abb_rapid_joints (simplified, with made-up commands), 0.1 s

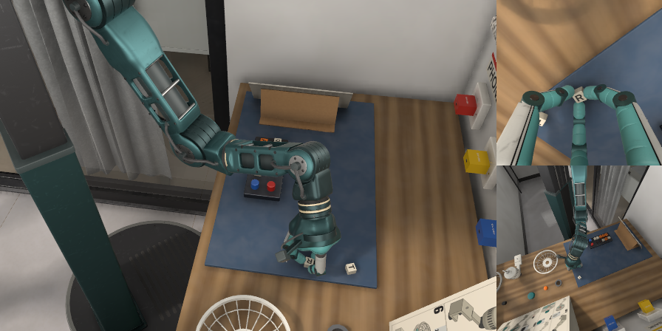R joints 62 27 88 -27 -85 -140, 262 -454 28, 0 0 -100, 30 95 0, 17, tips 0 -17 153, 14 8 151, -15 9 153. Torso joints 637. Base. Camera -122 -846 932, 34 57 -75, 85 -53 -1
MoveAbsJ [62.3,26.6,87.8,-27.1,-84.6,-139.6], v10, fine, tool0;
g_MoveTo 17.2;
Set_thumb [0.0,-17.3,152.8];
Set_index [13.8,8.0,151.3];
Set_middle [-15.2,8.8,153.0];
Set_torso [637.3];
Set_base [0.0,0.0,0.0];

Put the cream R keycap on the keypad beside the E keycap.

MoveAbsJ [62.3,26.3,89.1,-27.0,-84.8,-139.7], v60, fine, tool0;
g_MoveTo 2.7;
Set_thumb [0.0,-10.8,150.4];
Set_index [11.0,6.1,149.7];
Set_middle [-7.5,4.6,149.9];
